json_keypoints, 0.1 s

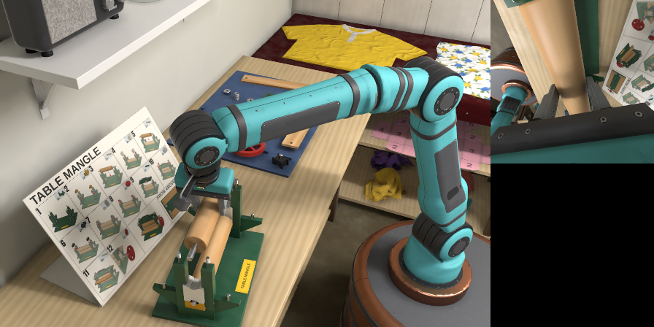R 617 498 219, 3 -25 -97, 99 12 0, 47. Base. Camera 299 1205 934, 25 -75 -61, -94 -33 1
{"arm": {"points": [613.4, 528.0, 335.0, 584.1, 493.6, 218.9, 650.4, 501.8, 218.9]}, "base": [0.0, 0.0, 0.000]}

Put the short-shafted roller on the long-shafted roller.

{"arm": {"points": [613.7, 527.8, 329.4, 590.1, 494.0, 213.3, 645.1, 500.8, 213.4]}, "base": [0.0, -0.1, 0.000]}
